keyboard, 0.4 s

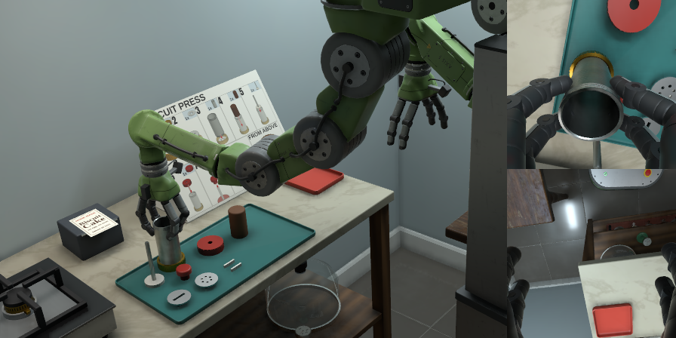R 318 727 1558, 0 100 0, -79 0 -62, 126, tips 18 -74 147, 18 74 147, -18 74 147, -18 -74 147. L -291 844 1410, -1 100 0, 85 1 -53, 33, tips 19 23 145, 18 -25 146, -18 -25 146, -18 24 146. Base. Camera 947, -5 45 89, 99 10 0

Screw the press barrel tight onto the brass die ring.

L> e45 x15
